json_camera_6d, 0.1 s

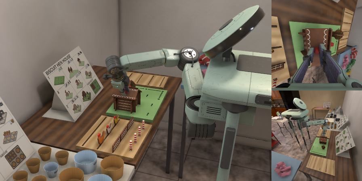R -61 3 1747, 17 49 86, 25 -86 44, 16. Base. Camera 926, 1 -89 -45
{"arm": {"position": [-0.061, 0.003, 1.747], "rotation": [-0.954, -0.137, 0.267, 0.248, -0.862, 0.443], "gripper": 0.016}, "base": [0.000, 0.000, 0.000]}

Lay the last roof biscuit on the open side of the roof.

{"arm": {"position": [-0.061, 0.004, 1.748], "rotation": [-0.954, -0.138, 0.266, 0.248, -0.863, 0.439], "gripper": 0.016}, "base": [0.000, 0.000, 0.000]}
